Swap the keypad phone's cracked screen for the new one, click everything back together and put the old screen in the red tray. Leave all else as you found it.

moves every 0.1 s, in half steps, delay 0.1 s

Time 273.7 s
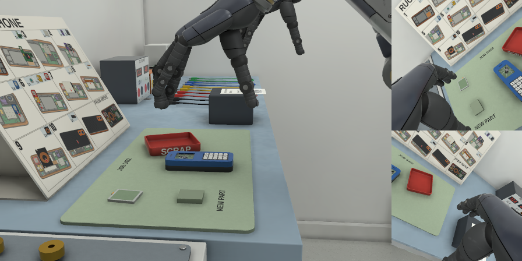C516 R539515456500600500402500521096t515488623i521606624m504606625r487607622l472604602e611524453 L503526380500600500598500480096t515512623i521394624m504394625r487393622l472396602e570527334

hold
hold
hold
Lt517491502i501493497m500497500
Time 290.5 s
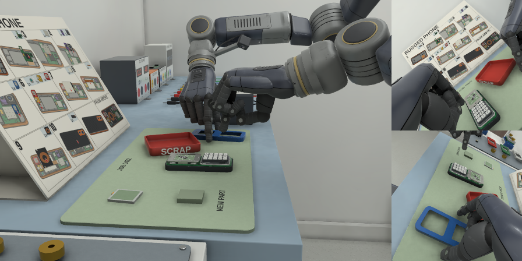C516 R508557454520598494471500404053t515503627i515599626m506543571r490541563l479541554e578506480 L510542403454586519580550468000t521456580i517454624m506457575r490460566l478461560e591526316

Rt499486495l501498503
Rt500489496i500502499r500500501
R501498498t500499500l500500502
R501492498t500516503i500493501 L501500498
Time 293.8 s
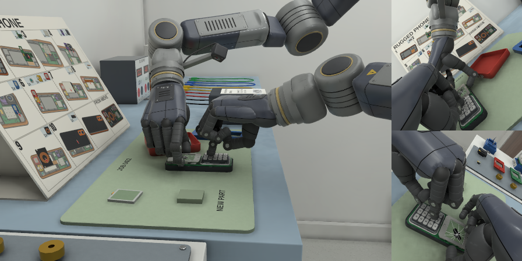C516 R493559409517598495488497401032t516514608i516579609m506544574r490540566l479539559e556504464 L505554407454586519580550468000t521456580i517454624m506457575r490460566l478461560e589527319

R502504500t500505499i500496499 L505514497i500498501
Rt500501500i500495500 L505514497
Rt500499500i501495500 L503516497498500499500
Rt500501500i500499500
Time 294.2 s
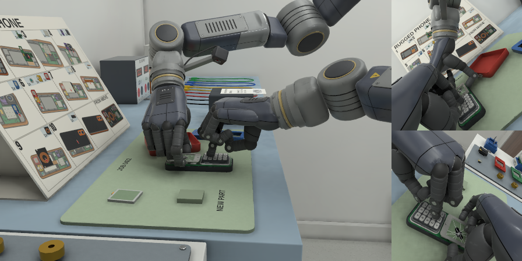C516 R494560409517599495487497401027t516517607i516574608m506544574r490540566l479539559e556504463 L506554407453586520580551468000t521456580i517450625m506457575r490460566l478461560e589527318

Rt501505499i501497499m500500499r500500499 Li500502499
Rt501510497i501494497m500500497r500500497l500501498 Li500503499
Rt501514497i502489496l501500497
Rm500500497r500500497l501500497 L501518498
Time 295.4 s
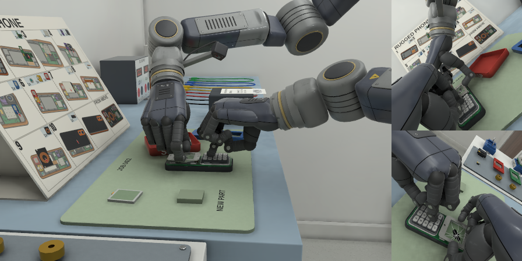C516 R493557409517598495487497401022t517520607i517572608m506544565r491540558l479540552e556504464 L506554407452586520579552468000t521456580i517452625m506457575r490460566l478461560e589527318

R500492502m500501498r499501499l500501499
Ri502489496
hold
Rr500502499l500501499
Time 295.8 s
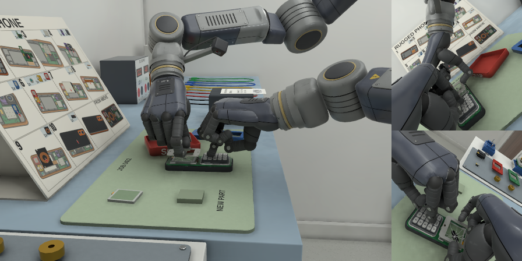C516 R493556409517599495487497401023t516520607i517572608m506545563r490541557l479541551e556503465 L506554407452586520579552468000t521456580i517452625m506457575r490460566l478461560e589527318

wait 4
R500500500
hold
hold
R500494500 L505496497
R498488499 L505470497
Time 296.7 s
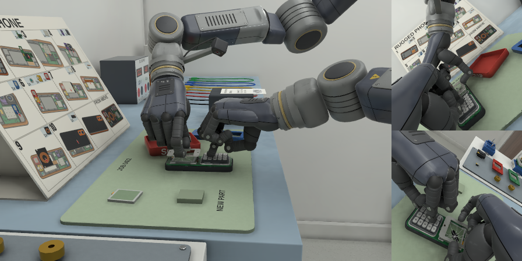C516 R493556409517598495487497401023t516520607i517572608m506545563r490543556l478542550e556503465 L506554407452586520579552468000t521456580i517452625m506457575r490460566l478461560e589527318

R481488488502506500500 L501448498i500502499
R463494474502512500500 L501442496500502498500i499498501
R450500467504516499500 L492464484499514494500i499497501
R446506464504516499500 L478488470496528491500i500498501
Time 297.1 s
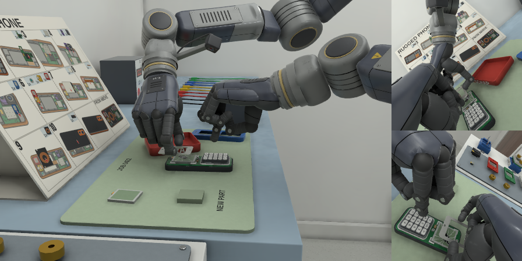C516 R489555407517598495483498401023t516520607i517572608m506545563r490543556l478542550e552501463 L506545406454587519580550467000t521456580i518455623m506457575r490460566l478461560e589527319

R450508467502514501500 L474500463495532489500i500498501
R470510479502510501500 L474500463496532491500
R485512489502506501500 L475500467496532491500
R492512494500504502500 L476500469495534489500
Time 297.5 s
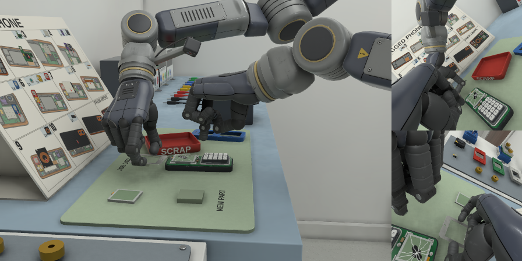C516 R478556400517598496473501404023t516520607i517572608m506545563r490543556l478542550e545497455 L501545399466591525575542448000t521456580i518453624m506457575r490460566l478461560e592527319

R492512494500504500500 L476502469493534489500
R495514495500502500500 L467504461491544488500
R500514498 L456504447486556485500
R502514500 L449500439482566486500
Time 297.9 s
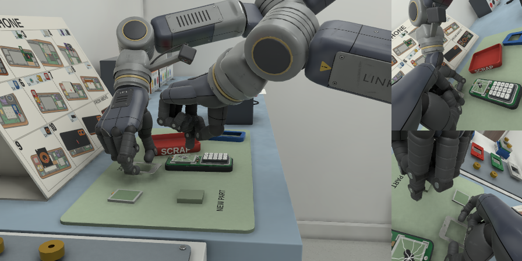C516 R476559399517598496471501404023t516520607i517572608m506545563r490543556l478542550e543497452 L495546391482595527561532427000t521456580i518453624m506457575r490460566l478461560e585528326

R502512500 L446500435478572487500
R502506500t502511497 L446498433476576487500
L445498429473576490500
Rt502509498i501492498l500500501 L453502436474568494500
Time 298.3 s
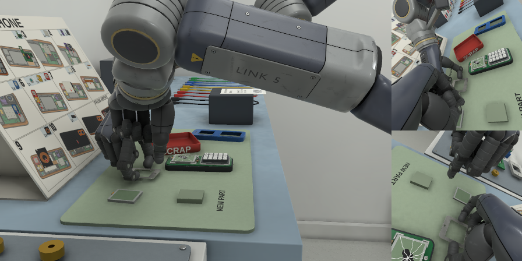C516 R476562399517598496471501404022t516520607i517571607m506545563r490543556l478542550e543497451 L483546377503599516517515403000t521456580i518453624m506457575r490460566l478461560e555523339

Rt501505498i500496499m500500501r500499501 L465510451481552499500
Rt501504498i500497499m500499503r500499503l501499503 L480512470488532501500
Rm500499504r500499504l501499503 L495506487
L501500498498502500500
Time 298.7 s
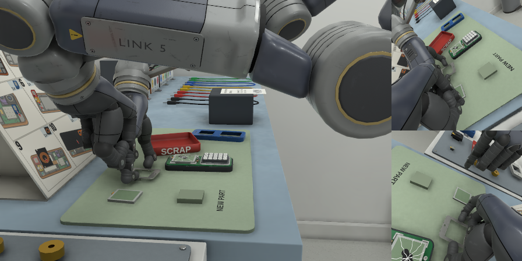C516 R476562399517599496471501404022t517520607i517571607m506544564r490542557l478541552e543497451 L475548365508600499478501402000t521456580i518453624m506457575r490460566l478461560e535513337

Rt500503499m500500503r500499502l500499502 L502500501
hold
Lt500500501i499497501
Lt499500513i498484504
Lt497515536i497464504
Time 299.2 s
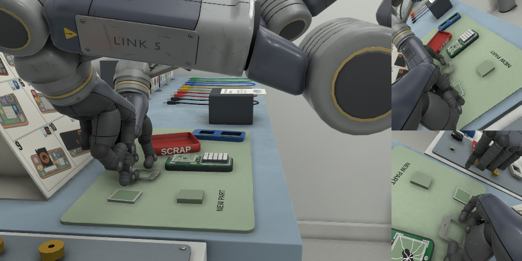C516 R476562399517599496471501404022t517521607i517572607m506544568r490541561l478540555e543497451 L475548365508600498477500403000t521456581i517453624m506457575r490460566l478461560e535513337

Lt495543541i498454500
Ri500497500m500500501r500500501l501500501 Lt495553528i499459496
Lt497537509i500474495l501500500
Lt499519498i500486496
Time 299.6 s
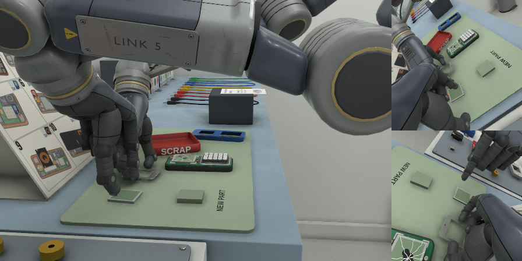C516 R476562399517599496471501404022t517521607i517572607m506544569r490541561l478540555e543497451 L475548365508600498477500403045t516492625i515409628m506457575r490460566l478461560e535513337

Lt500507498
Lt500505499
hold
hold
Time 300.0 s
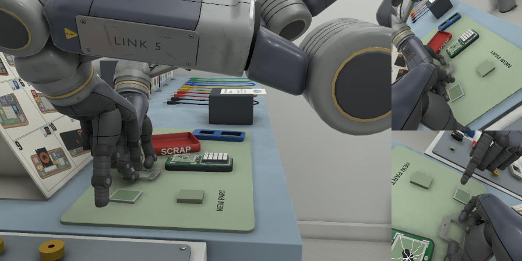C516 R476562399517599496471501404022t517521607i517572607m506544569r490541562l479540556e543497451 L475548365508600498477500403069t515512623i515399625m506457575r490460566l479461560e535513337

R502498500500500500500
hold
hold
hold
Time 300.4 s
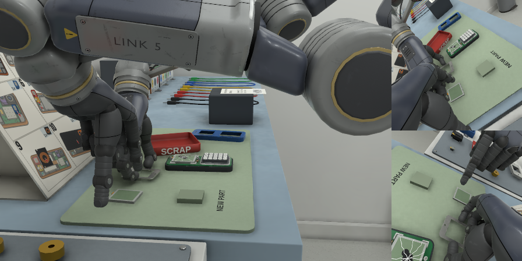C516 R476561399517599495471500404022t517521607i517572607m506544569r490541562l479540556e543497451 L475548365508600498477500403070t515512623i515399625m506457575r490460566l479461560e535513337

Lt500496501i500502500
Rt500501500i500499500 Lt500488501i500510500
Rt500499500i500501500 Lt500486501i500510500
Rt500498500i500502500 Lt500489500i500507498
Rt499496500i500504500 Lt500493496i500509488
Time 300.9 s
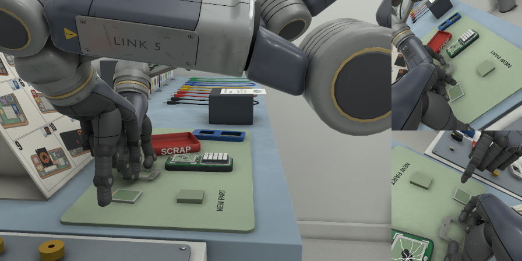C516 R476561399517599496471501404022t517521607i517572607m506544569r490541562l479540556e543497451 L475548365508600498477500403054t515501625i515409626m506457575r490460566l479461560e535513337

Rt499495500i499505500 Lt500491491i501511483
Ri499506500m500500502r500500502l500500501 Lt500489484i501507487
Rt500499500m500500503l500500502 Lt500491495i500499503m500500499
Rm500500504 Lt499501497i500500499m500500499
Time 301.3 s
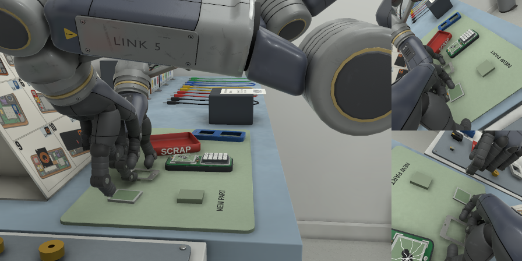C516 R476562399517598496471501404029t516516607i516577607m506544570r490541562l479540556e543497451 L475548365508600498477500403035t516488616i516421610m506457575r490460566l479461560e535513337

Ri500500501r500500502l500500502 Lt500500498i500501499
Rm500500502 Lt500495495i501507495m500500499r500499499l500500498
Ri500499500 Lt500500497i500500498m500500501r500500501l500501500
Rr500499501l500499501 Lt500499500i500501499m500500501r500500501l501500500
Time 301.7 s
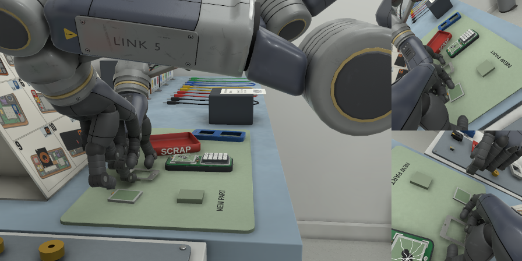C516 R476562399517598496471501404030t516516607i516579608m506544574r490541565l479540558e543497451 L475548365508600498477500403031t516485611i516422611m506456573r490460566l479461559e535513337

Lt500503499i500497498l500500501
Lt500498500i500502499m500500499r500500499
R504500501 Lt500493499i501506498m500500497r500500497l500500498
Lt500500498i500499500m500500501r500499500l501500500
R504496501 Lm500500501r500500501
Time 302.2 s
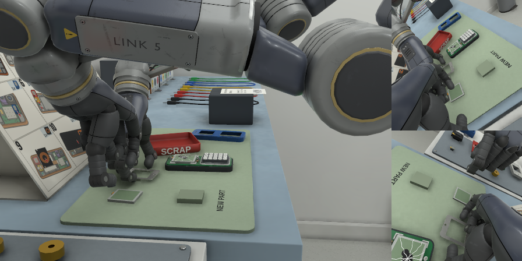C516 R476562399517598496471501404030t516516607i516578607m506544574r490540566l478539559e544497451 L475548365508600498477500403028t515483610i516424608m506456573r490460565l478461559e535513337

R502492501 Ll500500501
R502486501
R504478501
R516470506500496502500 L501500504
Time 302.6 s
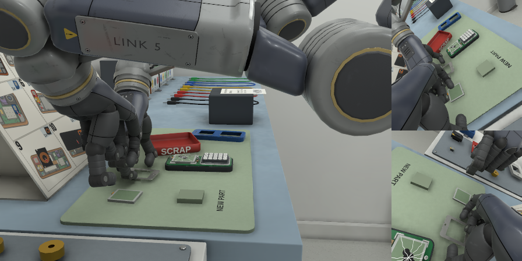C516 R476560399517598496471501404030t516516607i516578607m506544574r490540566l478539559e544497452 L475548365508600498477500403031t515485608i516421608m506457574r490460566l479461560e535513337

R533462516501492504500 L501500510
R558472533502484508500 L501504514
R577490544502478510500 L502508516
R569506538500480508500 L501510514
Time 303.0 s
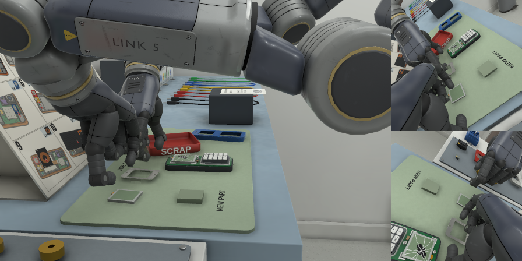C516 R483554403513599498477501403030t516516607i516578607m506544574r490540566l478539559e550500460 L474549367508600499477500403031t515485607i516421608m506457574r490460566l478461560e535512338

R548518525500486506500e536518522 L499512513
R526518512500492502500 L499514513
L499514513
L499510513
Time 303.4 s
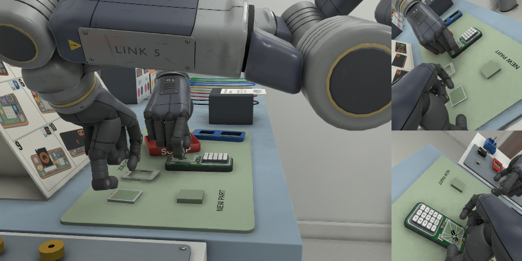C516 R493556409508600499488500401030t516516607i516578607m506544574r490540566l478539559e559505466 L474552370508600498477500403031t515485607i516421608m506457574r490460566l478461560e534512339

L500506515
R502498501 L500506516
L500508516
L500510515
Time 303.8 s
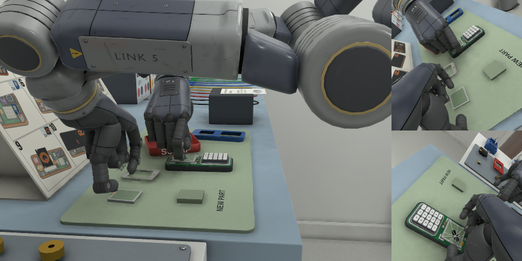C516 R493557409509600499488500401030t516516607i516578607m506544574r490540566l478539559e559505466 L474554373508600498477500403031t515485607i516421608m506457574r490460566l478461560e534512340

L499512513
L501514512
L501514510
L502512508
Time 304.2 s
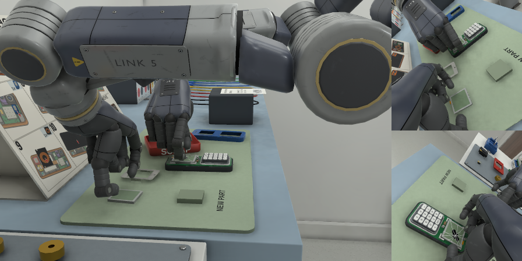C516 R493557409509600499488500401030t516516607i516578607m506544574r490540566l478539559e559505466 L473557376508600498477500403031t515485607i516421608m506457574r490460566l478461560e534511341

L501508506
hold
L502500500
hold
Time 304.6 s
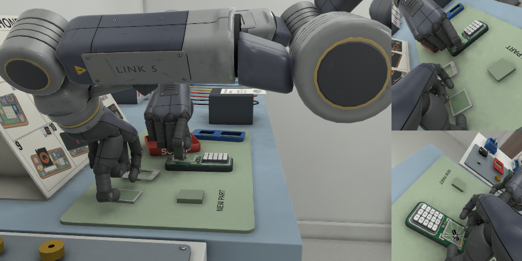C516 R493557409509600499488500401030t516516607i516578607m506544574r490540566l478539559e559505466 L473559378508600498477500403031t515485607i516421608m506457574r490460566l478461560e534511341

hold
R501506498t501505499i501495500 L502508500t501495499i501505499
R500514498 L502516500
R500514500i501495500 L501516498i500504499
R502510500t500503500i500495500 L501510498t500496500i500505500
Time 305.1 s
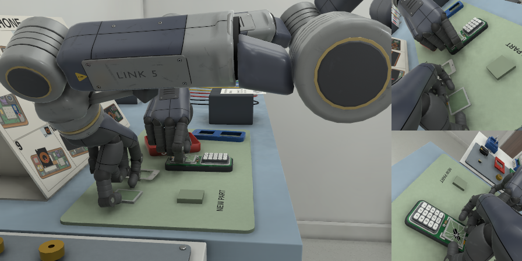C516 R493559409509600499488500401023t517520606i517574607m506544574r490540566l478539559e559505465 L473561378508600498477500403025t516481607i517426608m506457574r490460566l478461560e534511341

Ri500495500 L502504500t500497500i500505500
Rt500502500i500496500 Lt500497500i500505500
Rt500502500i500496500 Li500505500
Rt500500499i500498500 Li501505500
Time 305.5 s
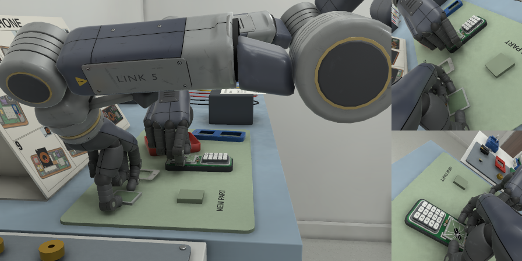C516 R493560409509600499488500401019t517522606i517569607m506544574r490540566l478539559e559506465 L473562378508600498477500403020t516478607i517431608m506457574r490460566l478461560e534511341

Rt500502499i500496499m500500498r500500498l501501498 Lt500500499i500501500
R502502500m500500497r500500497 Lt500497499i500502499m500500499r500500499l500500499
Rt500504500i501495499m500500497l501500497 Lt500496499i500503498m500500497r500500497l501500497
Rt500505499i501494499m500500497r500500497l500500498 Lt500495499
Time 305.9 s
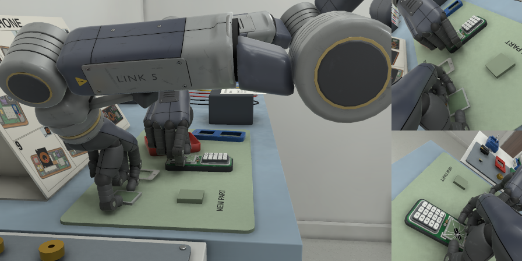C516 R493560409509600499488500401019t517522606i517569607m506544572r490540563l479540558e559506465 L473562378508600498477500403019t517478606i517432608m506456574r490460566l478461559e533511341

R502498500i501494498m500500497r500500497l500500498 L502494501i501505498m500500497r500500497
R502494500t500505498i501493497m500500497l500500498 L502490501i501506498m500500497r500500497l500499498
R502486500m500500497r500500497l501501498
R503478503 L504492501t500495498i501507498m500500497r500500497l500499498
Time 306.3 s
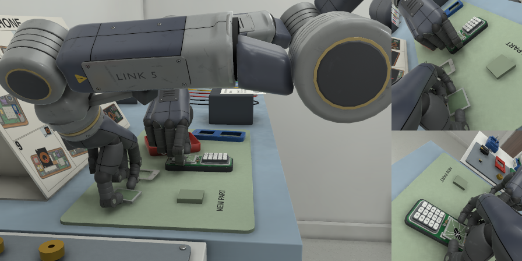C516 R493559409509600499488500401018t517523607i517569608m506544568r491540560l479539555e559506465 L473561378508600498477500403019t517477607i517431608m506456569r490460562l479461556e533511341

R507478521500504502500m500500497r500501497l500501498 L511478510
R509480543500510502500 L519464524500498498500t500494498i501508497m500500497r500499497l501499498
R513484567500516500500m500500497l500500498 L533466547499494496500
R515488583500520498500m500501498r499501499l500501498e542504535 L545476565499492496500m500500497r500499498l500499498
